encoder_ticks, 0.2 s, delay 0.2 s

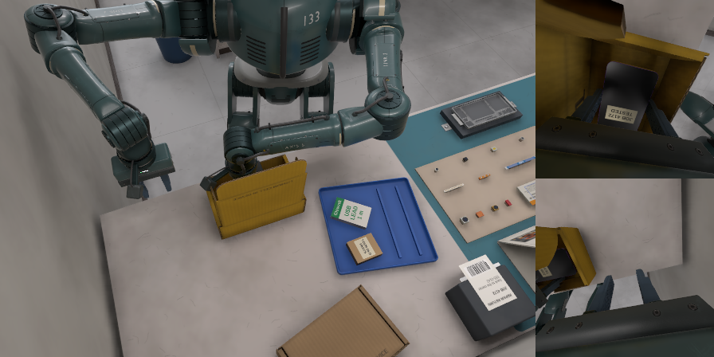R joints 121 55 -118 103 -74 84 23, 455 -281 142, 1 0 -100, 35 -94 0, 40. L joints 91 -1 -96 82 91 -84 13, 417 -90 45, 0 0 -100, -94 -35 0, 74. Torso joints 308. Base. Camera 864 -18 865, -52 -2 -86, -2 100 -1
3422,2669,706,3217,1208,3004,2308,40,3080,2036,952,2981,3087,1094,2201,74,308,0,0,2048

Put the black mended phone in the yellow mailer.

3425,2669,707,3217,1210,3007,2308,40,3062,2031,917,2973,3074,1130,2201,84,306,0,0,2048
